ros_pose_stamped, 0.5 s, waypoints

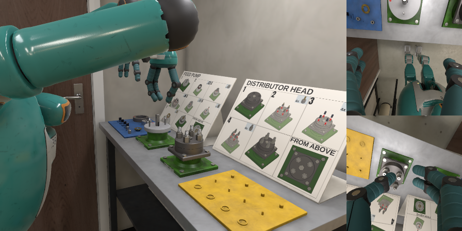R 455 -47 228, 0 1 -100, -36 93 1, 27, tips 0 -22 145, 12 21 146, -12 22 146. L 432 173 275, 0 0 -100, 0 -100 0, 126, tips 0 75 145, 12 -74 147, -12 -74 147. Base. Camera 109 -726 355, 48 85 -23, 87 -49 2
right_pose: {position: {x: 0.4547, y: -0.0472, z: 0.2282}, orientation: {x: -0.183, y: 0.983, z: 0.005, w: 0.001}}
right_gripper: {position: 0.0265}
right_thumb: {thumb_x: 0.0000, thumb_y: -0.0222, thumb_z: 0.1452}
right_index: {index_x: 0.0115, index_y: 0.0213, index_z: 0.1464}
right_middle: {middle_x: -0.0115, middle_y: 0.0215, middle_z: 0.1460}
left_pose: {position: {x: 0.4316, y: 0.1726, z: 0.2749}, orientation: {x: -1.000, y: -0.001, z: 0.000, w: 0.001}}
left_gripper: {position: 0.1261}
left_thumb: {thumb_x: 0.0000, thumb_y: 0.0751, thumb_z: 0.1454}
left_index: {index_x: 0.0115, index_y: -0.0741, index_z: 0.1465}
left_middle: {middle_x: -0.0115, middle_y: -0.0741, middle_z: 0.1465}
base: {forward: 0.0000, left: 0.0000, turn_left: 0.000}

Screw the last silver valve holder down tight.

right_pose: {position: {x: 0.4361, y: -0.0473, z: 0.2412}, orientation: {x: -0.183, y: 0.983, z: 0.005, w: -0.002}}
right_gripper: {position: 0.0268}
right_thumb: {thumb_x: 0.0000, thumb_y: -0.0227, thumb_z: 0.1452}
right_index: {index_x: 0.0115, index_y: 0.0210, index_z: 0.1471}
right_middle: {middle_x: -0.0115, middle_y: 0.0213, middle_z: 0.1460}
left_pose: {position: {x: 0.4318, y: 0.1727, z: 0.2748}, orientation: {x: -1.000, y: -0.001, z: 0.000, w: 0.001}}
